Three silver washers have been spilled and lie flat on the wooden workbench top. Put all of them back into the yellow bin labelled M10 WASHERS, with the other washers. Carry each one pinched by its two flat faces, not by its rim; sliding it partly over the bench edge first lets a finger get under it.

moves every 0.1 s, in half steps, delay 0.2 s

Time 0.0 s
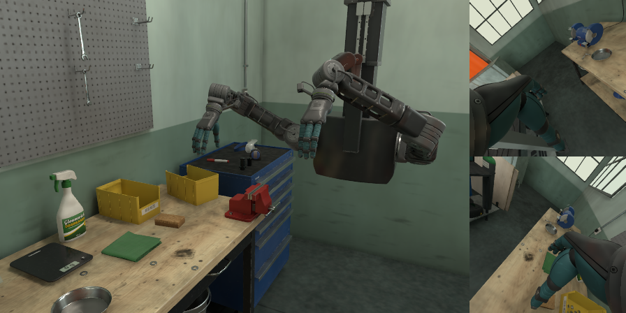C515 R476583582500600500455500411096t515488623i521606624m504606625r487607622e508555689 L551561495499600500546501589096t515512623i521394624m504394625r487393622e644556522

hold
R500498500 L500498500
R500490500e500490500 L500490500e500490500
R500480500e500478500 L500480500e500480500
R500470500e500468500 L500470500e502470499
R500462500e500462500 L500462500e500462500
R500454500e499458498 L500454500e498456501
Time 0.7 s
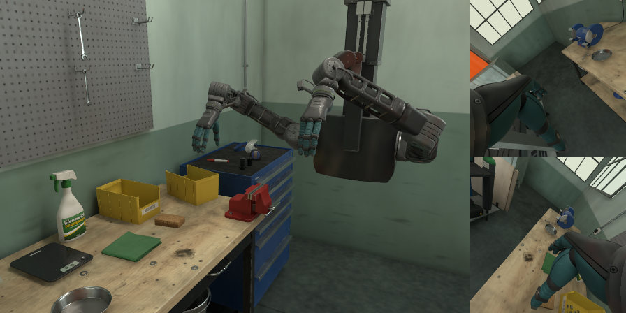C515 R476580582500600500454500411096t515488623i521606624m504606625r487607622e508551689 L551557495499600500546501589096t515512623i521394624m504394625r487393622e644552522

R500446500e500454497 L500446500e497452505
R500452500e500458497 L500450500e498454504
R500458500e499460498 L500458500e498458501
R500460500e500460500 L500462500e500460500
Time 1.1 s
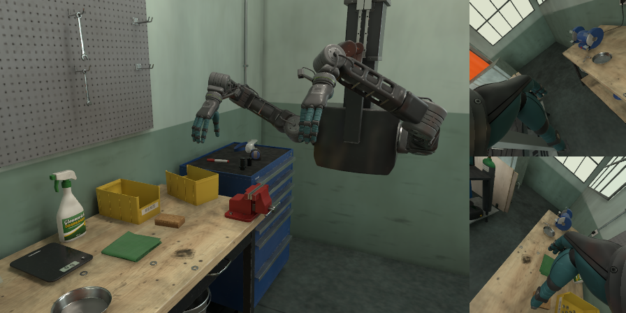C515 R476571582501600500455500411096t515488623i521606624m504606625r487607622e508543689 L552548495499600500546500589096t515512623i521394624m504394625r487393622e643544523

R500460500e500460500 L500462500e500462500
R500464500e500462500 L500462500e500462500
R500464500e498462501 L500464500e502462499
R500460500e500460500 L500460500e500460500
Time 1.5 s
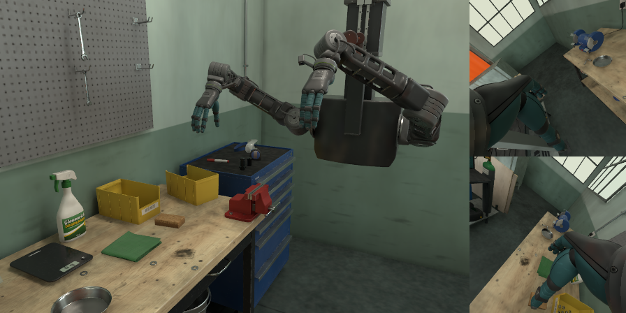C515 R476561582501600500455500411096t515488623i521606624m504606625r487607622e508533689 L552539495499600500546500589096t515512623i521394624m504394625r487393622e643534523

R500460500e500460500 L500460500e500460500
R500462500e500460500 L500460500e500462500
R500460500e500460500 L500460500e500460500
R500460500e500460500 L500460500e500460500
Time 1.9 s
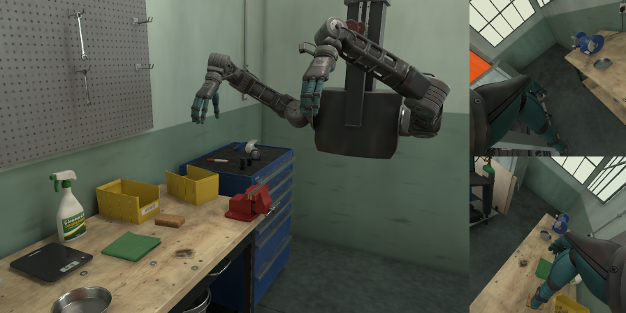C515 R476553582501600500455500411096t515488623i521606624m504606625r487607622e508526689 L552531495499600500546500589096t515512623i521394624m504394625r487393622e643527523

R500462500e500460500 L500462500e502460499
R500462500e500460500 L500462500e500460500
R500460500e499462498 L500460500e500460500
R500460500e499460498 L500458500e500460500
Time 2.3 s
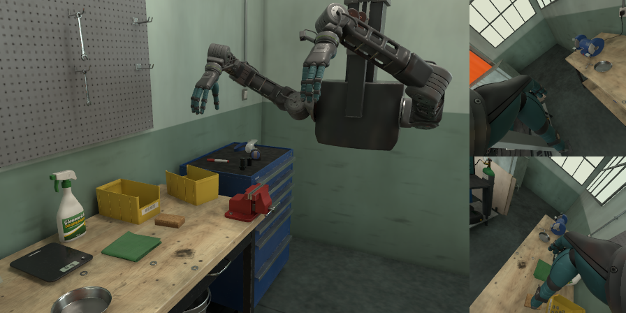C515 R476545582501600500455500411096t515488623i521606624m504606625r487607622e508518689 L552522495499600500546501589096t515512623i521394624m504394625r487393622e644518523

R500458500e500458500 L500458500e500460500
R500458500e500458500 L500460500e500460500
R500460500e500460500 L500462500e500460500
R500464500e500462500 L500462500e500462500
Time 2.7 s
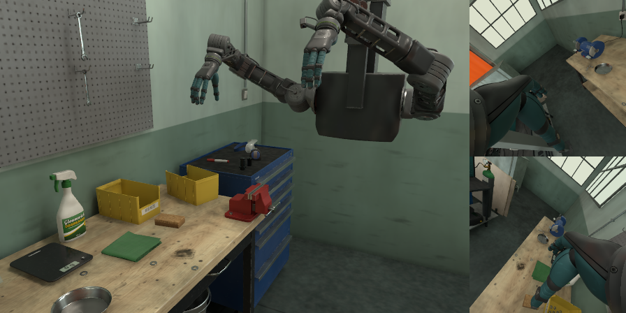C515 R476536582501600500455500411096t515488623i521606624m504606625r487607622e508509689 L552514495499600500546500589096t515512623i521394624m504394625r487393622e643510523

R500464500e500462500 L500462500e500462500
R500466500e500462500 L500466500e500464497
R500472500e500464503 L500474500e503468495
R500484500e498476501 L500484500e503478495
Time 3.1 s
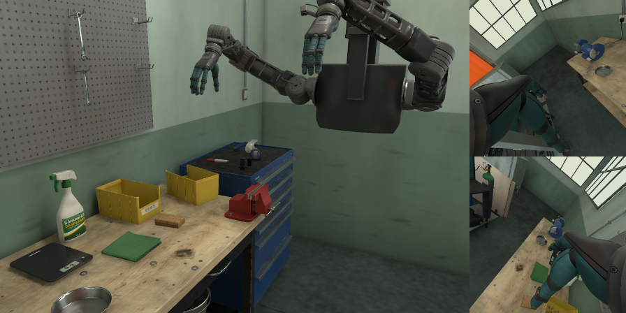C515 R476528582501600500455500411096t515488623i521606624m504606625r487607622e508501689 L552505495499600500546500589096t515512623i521394624m504394625r487393622e643501523

R500494500
hold
hold
hold
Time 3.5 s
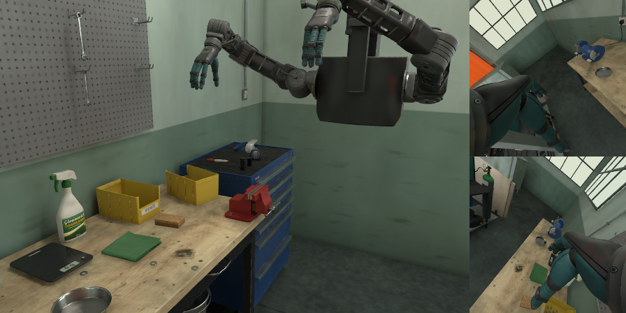C515 R476524582501600500455500411096t515488623i521606624m504606625r487607622e508495690 L551502495499600500546501589096t515512623i521394624m504394625r487393622e644497522

hold
hold
B503500497
B509500492
B516500486
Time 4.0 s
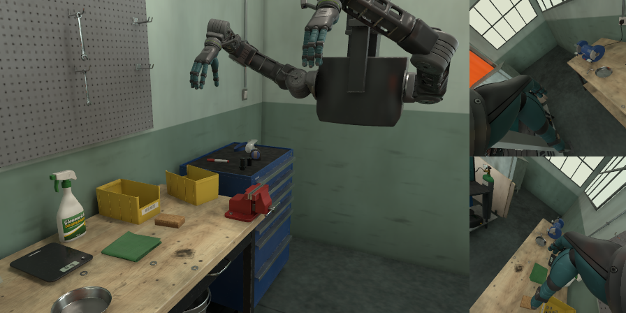C515 R476524582501600500454500411096t515488623i521606624m504606625r487607622e508496690 L551502495499600500546500589096t515512623i521394624m504394625r487393622e644497522

B522500481
B528501476
B534502471
B539502466
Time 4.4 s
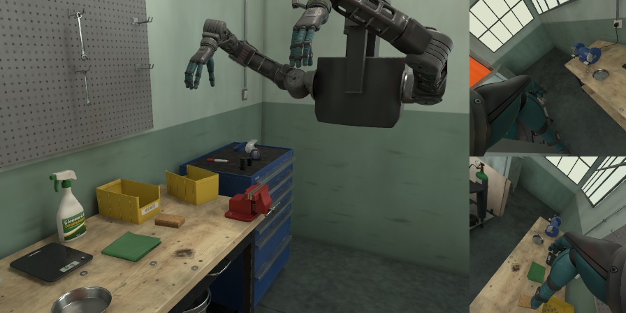C515 R470524582500600500450500414096t515488623i521606624m504606625r487607622e507496688 L540502492499600500551500586096t515512623i521394624m504394625r487393622e634497513

B545503462
B550505458
B555508454
B559511450
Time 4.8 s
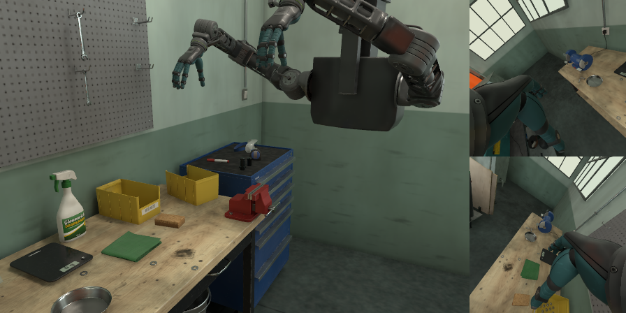C515 R458524583501600500440500420096t515488623i521606624m504606625r487607622e507496684 L518502485499600500561500580096t515512623i521394624m504394625r487393622e613497496

B562513448
B565516446
B567519444
B568523442
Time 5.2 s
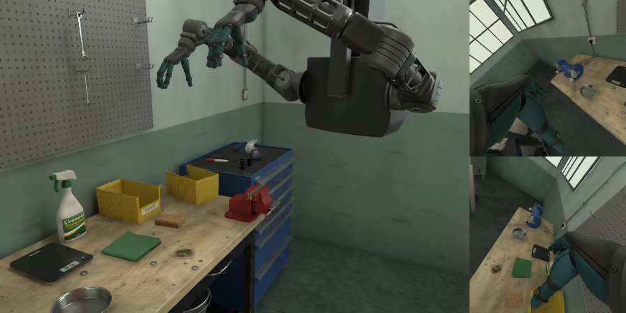C515 R445524584500600499429500430096t515488623i521606624m504606625r487607622e509496676 L489502478499600500572500569096t515512623i521394624m504394625r487393622e585497474

B568526442
B567529441
B566533441
B564535442
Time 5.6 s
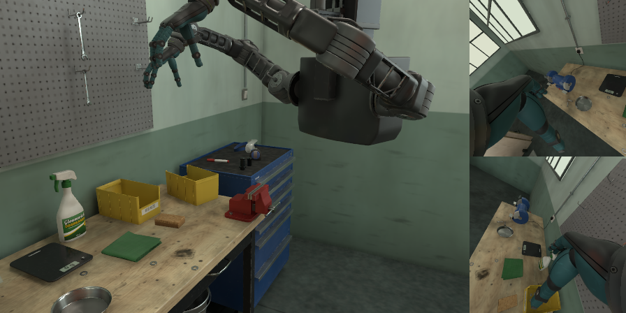C515 R433524583500600499418500443096t515488623i521606624m504606625r487607622e513496663 L458502471499600500583500556096t515512623i521394624m504394625r487393622e552497451

B561536444
B556537446
B552538448
B547538450
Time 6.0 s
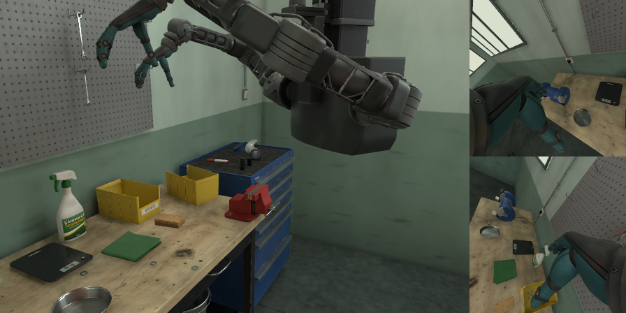C515 R427524582500600499409500458096t515488623i521606624m504606625r487607622e519496647 L433502467499600500591500541096t515512623i521394624m504394625r487393622e522497431

B543537453
B538535457
B533533461
B528529465
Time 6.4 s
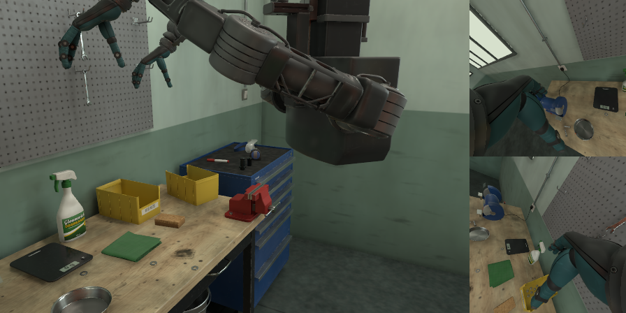C515 R426524580500600499405500470096t515488623i521606624m504606625r487607622e524496635 L417502466500600500596500529096t515512623i521394624m504394625r487393622e503497420

B523526470
B518522475
B515518480
B511513485
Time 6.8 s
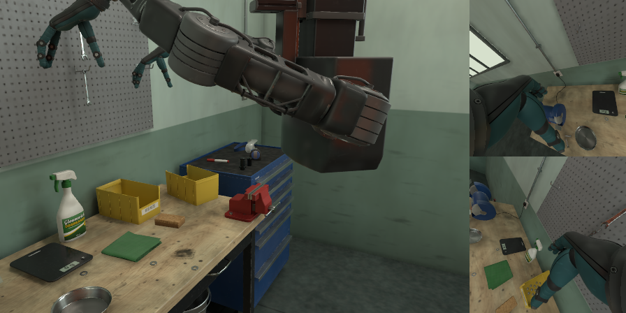C515 R427524579500600499402500480096t515488623i521606624m504606625r487607622e530496623 L406502466499600500598500519096t515512623i521394624m504394625r487393622e486497411

B506508490
B502504496
hold
hold
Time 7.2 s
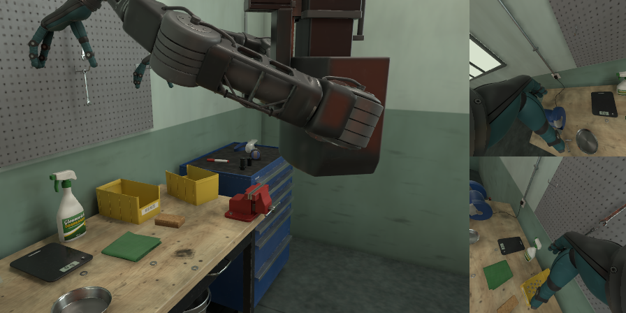C515 R428524578500600499401500484096t515488623i521606624m504606625r487607622e533496617 L403502467499600501599500515096t515512623i521394624m504394625r487393622e479497408

hold
hold
hold
Rm500499500
Ri498500500m500488501r500494501
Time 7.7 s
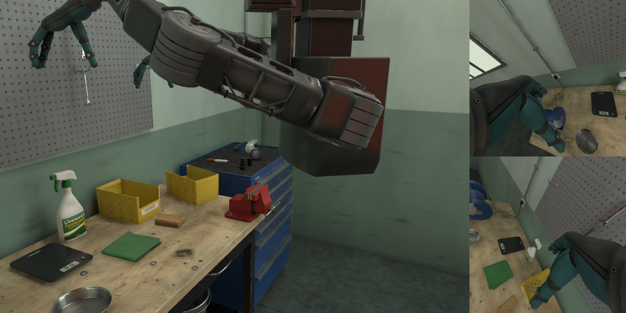C515 R427524578500600499401500484096t515488623i521606624m504606625r487607622e533496617 L403502466499600501599500515096t515512623i521394624m504394625r487393622e479497408

Ri496500500m500457488r500467498
Ri495500500m502442464r502438474
Rm502455454r502444453
Ri498500500m502479465r504469450
Rr502492472
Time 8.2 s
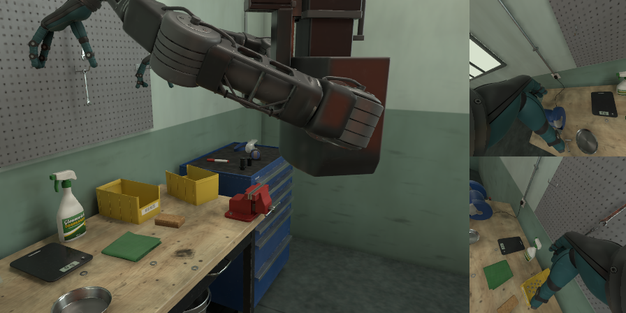C515 R427524578500600499401500484077t515488623i517605624m505554603r487556610e533496617 L403502466499600501599500515096t515512623i521394624m504394625r487393622e479497408

Rm500498493
Rm500500495r500500495
hold
R497502497497500500500
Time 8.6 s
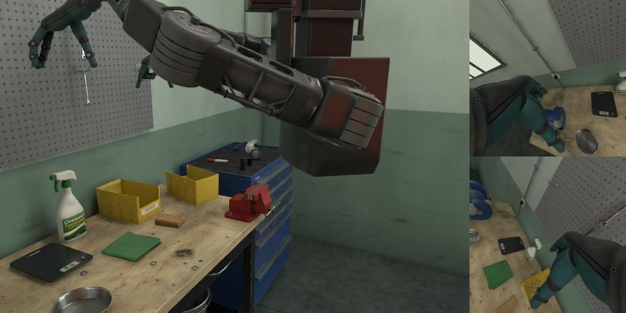C515 R427524578500600499401500484072t515488623i516605624m506543577r490539570e533496617 L403502466499600501599500515096t515512623i521394624m504394625r487393622e479497408

R495504491493502501500
R494506484487504500500
R492508478482506500500
R489510472477510498500e494506502
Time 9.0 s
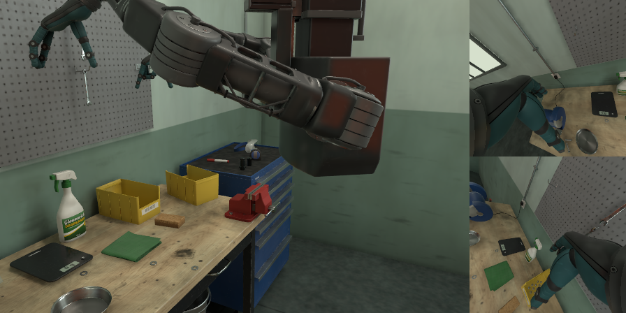C515 R427524577500600496401499485072t515488623i516605624m506544574r490540566e532497617 L403502466499600501599501515096t515512623i521394624m504394625r487393622e479497408

R486512465472512498500e491506502
R485514458466512498500e490510504
R482514452461514497500e487518506
R481512448455518497500e487520506
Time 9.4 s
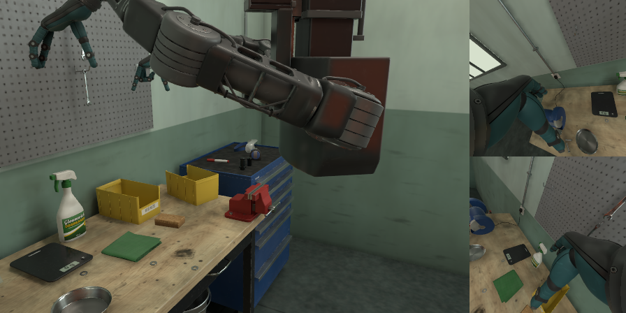C515 R425526571500598481400498491072t515488623i516605624m506544574r490540566e531498618 L403502466499600501599500515096t515512623i521394624m504394625r487393622e479497408

R479510445449520493500e485524507
R480508443444522490500e485526507
R479506442437524485500e482528507
R476500442433524484500e481528506
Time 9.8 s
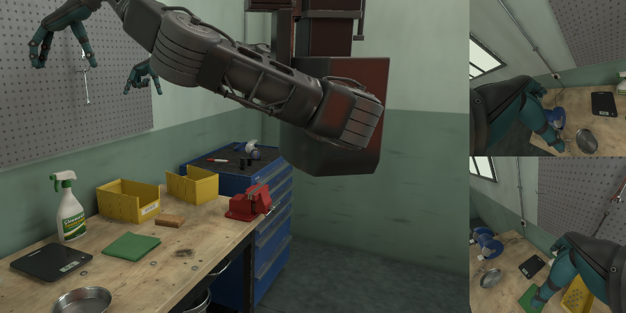C515 R420528557499584446400502506072t515488623i516605624m506544574r490540566e527503619 L403502466499600501599501515096t515512623i521394624m504394625r487393622e479497408

R474498443429526479500e478534505
R474496448425528475500e478538505
R474494454420530469500
R472494461418530463500
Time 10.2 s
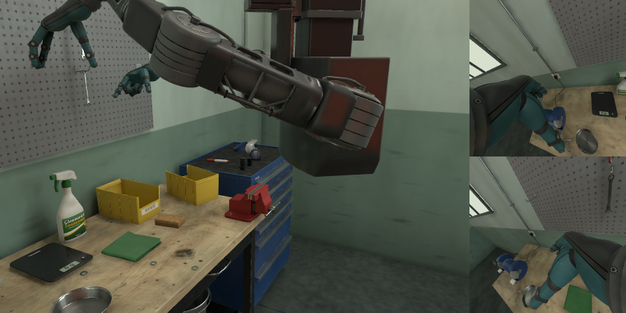C515 R415527545495553416404520518072t515488623i516605624m506544574r490540566e523508620 L403502466499600501599500515096t515512623i521394624m504394625r487393622e479497408

R468494469415530460500
R466500479411530455500
R465506488409530452500
R465514496407530448500
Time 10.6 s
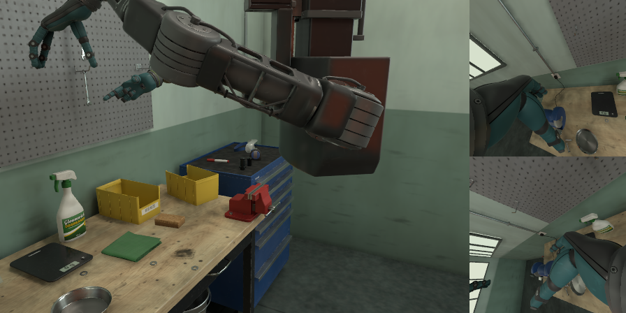C515 R409524536481499402418555515072t515488623i516605624m506544574r490540566e519517621 L403502466499600501599501515096t515512623i521394624m504394625r487393622e479497408

R464524504403530443500
R465536512402530442500
R468550517401530440500
R470564520400530439500e482552492
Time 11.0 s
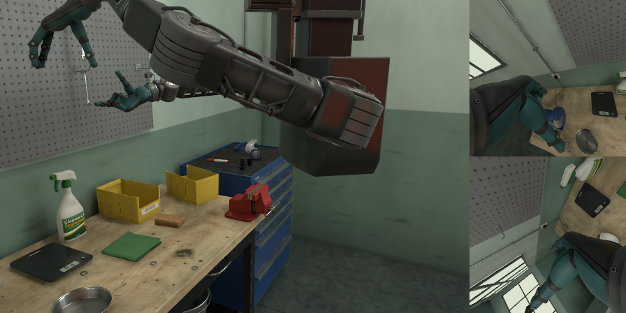C515 R400525536450450429445581481072t515488623i516605624m506544574r490540566e515526621 L403502466499600500599500515096t515512623i521394624m504394625r487393622e479497408

R479576521400530439500e488548492
R487586519399530442500e488548489
R495604515401532440500e490550488
R505612509402534442500e492552488
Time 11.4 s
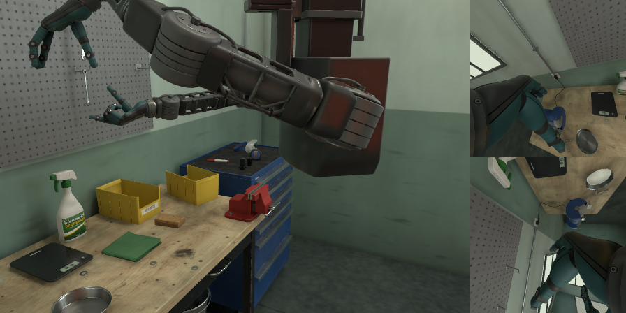C515 R392538542416448486470567432072t515488623i516605624m506544574r490540566e511538619 L403502466499600500599500515096t515512623i521394624m504394625r487393622e479497408

R515616505403536443500e493550485
R526620499406538446500e494548484
R538622491409540447500e496548483
R547620484415542447500e497548481
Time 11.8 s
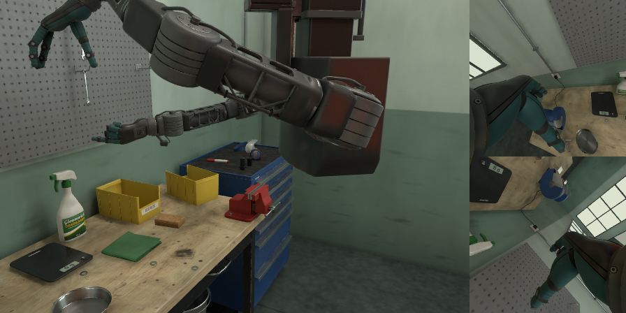C515 R393563546405496532468517407072t515488623i516605624m506544574r490540566e509549617 L403502466499600501599500515096t515512623i521394624m504394625r487393622e479497408

R555614479420544450500e499546480
R563606475427548452500e499544480
R570600471432550455500e500542479
R572592467439550457500e500540479
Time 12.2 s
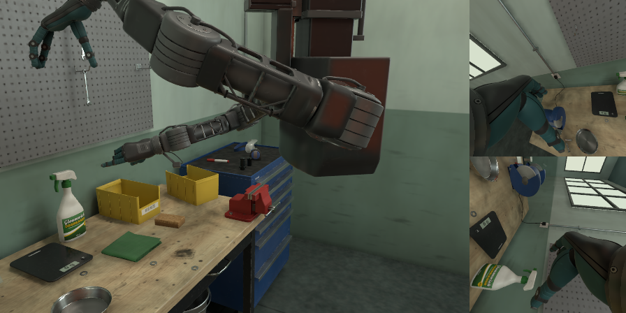C515 R403591544428555543439478424072t515488623i516605624m506544574r490540566e509559613 L403501466499600501599500515096t515512623i521394624m504394625r487393622e479497408

R576584466446550459500e503540479
R579574466450550461500e503538479
R578562467457548463500e504534480
R573554469466546466500e503532479
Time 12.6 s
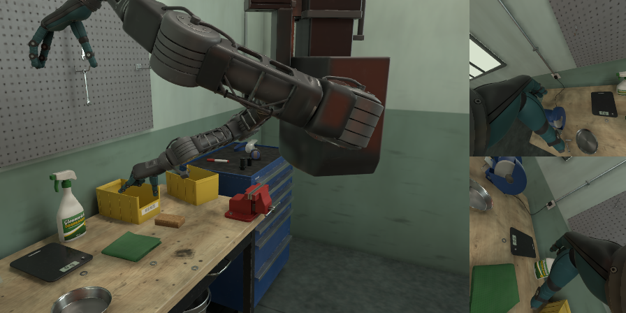C515 R421613536466589529410477464072t515488623i516605624m506544574r490540566e509568608 L403502466499600501599501515096t515512623i521394624m504394625r487393622e479497408

R572548470471544470500e503530479
R569540472475542471500e504526480
R566532475479540473500e506524482
R560526477483536475500e504522483
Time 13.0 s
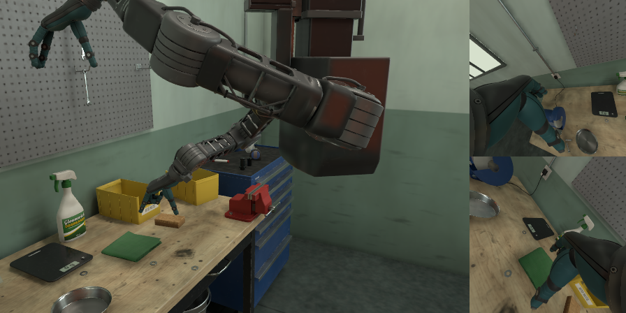C515 R438625528496600509400496502072t515488623i516605624m506544574r490540566e510575604 L403502466499600501599500515096t515512623i521394624m504394625r487393622e479497408

R555522481489532478500e503520485
R548516485491528481500e504518486
R542512487494524484500e502514487
R535510488495520485500e504514489
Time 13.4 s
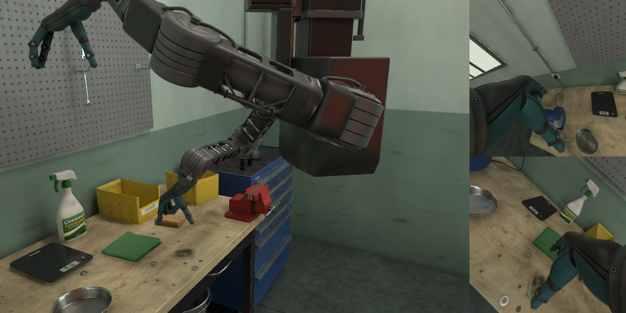C515 R452631523515599495405516528072t515488623i516605624m506544574r490540566e511579600 L403502466499600501599500515096t515512623i521394624m504394625r487393622e479497408

R528506492496516490500e502510490
R520504493498512491500e500506494
R515504495
R506502498500502497500
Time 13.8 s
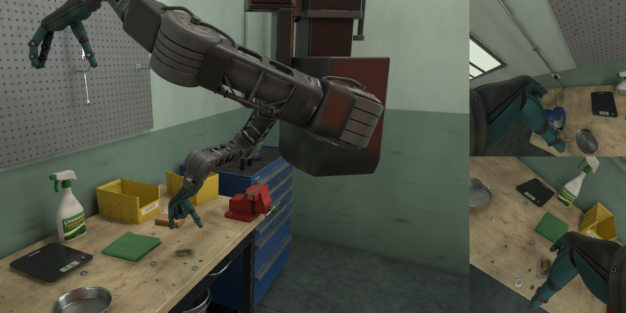C515 R460633520524596488413527542072t515488623i516605624m506544574r490540566e512582598 L403502466499600501599501515096t515512623i521394624m504394625r487393622e479497408

hold
hold
hold
hold
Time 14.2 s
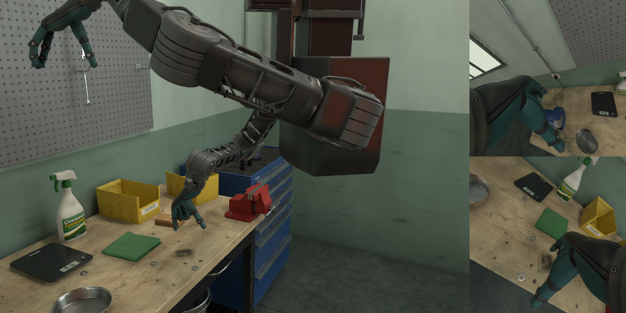C515 R463634520526596487415529544072t515488623i516605624m506544574r490540566e512583597 L403502466499600501599500515096t515512623i521394624m504394625r487393622e479497408

R500504500t500509501i500491501
R500510500t500512501i500489501
R500514500t500513501i500487501
R500514500t500512500i500487500
R500512500t500513500i500486500
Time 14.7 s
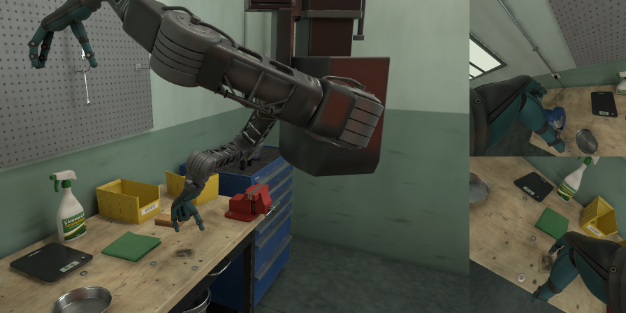C515 R462635520526596487415529544055t515499624i516594625m506544574r490540566e512583597 L403502466499600501599500515096t515512623i521394624m504394625r487393622e479497408

R500512500t500513500i500487500
R500512500t500512500i500487500
R501512502t500511500i500488500
R501514502t500509500i500488500
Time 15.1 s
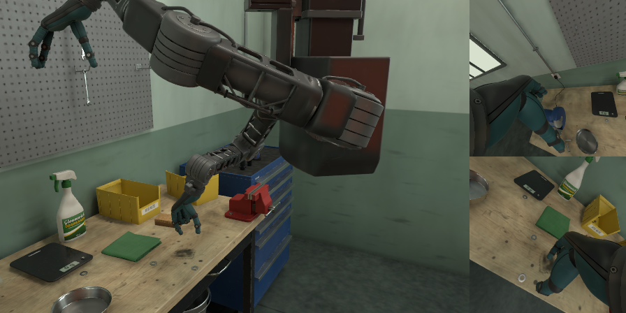C515 R462638520526596487415529544034t515512624i516579625m506544574r490540566e513583597 L403502466499600501599500515096t515512623i521394624m504394625r487393622e479497408

R500514500500502500500t500509500i499493500
R499512498t500509500i499496500
R499512498t500502499i500496499
R500512500t501513496i502483495m500500498r500501498
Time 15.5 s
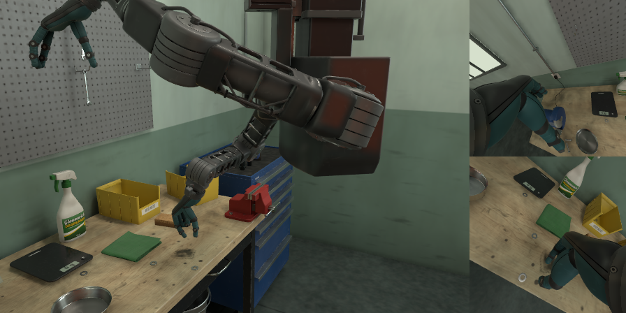C515 R463640520526596486416530545017t515524624i515567625m506543574r490540566e514584597 L403502466499600501599500515096t515512623i521394624m504394625r487393622e479497408

R500512500t500504499i500495499m501500500r500500499
R500512500t501515496i502488496m500500498r500500498
R500512500t499496502i498508503m500500501r500500501
R500512500t500502500i500498500m499500500r499500500
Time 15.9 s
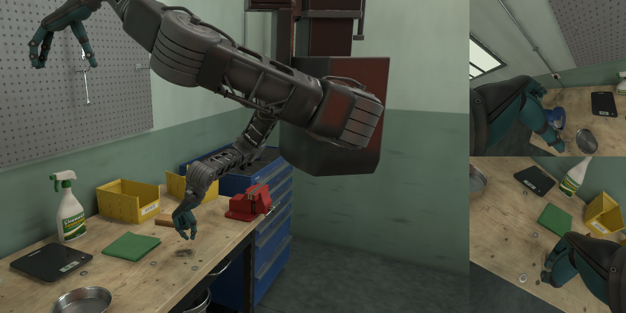C515 R462643520526596486416529545002t516533622i516557623m506543573r490540565e514585596 L403502466499600501599500515096t515512623i521394624m504394625r487393622e479497408

R500512500t499492503i498509503m500500502r500500501
R501512502i499505501r500500501
R501512502
R500514500
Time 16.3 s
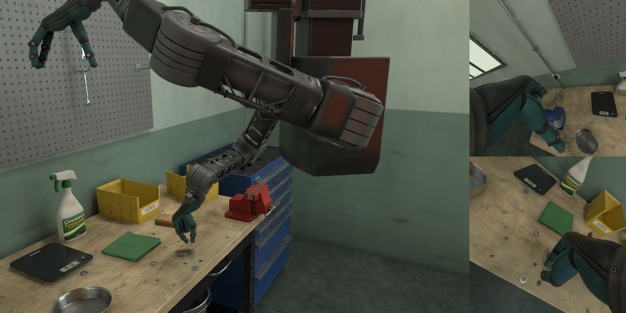C515 R462646520526596486416529545007t515531624i515562625m506543574r490540566e515585596 L403502466499600501599500515096t515512623i521394624m504394625r487393622e479497408

R500514500498500501500
R500512500
R501512502
R500512500
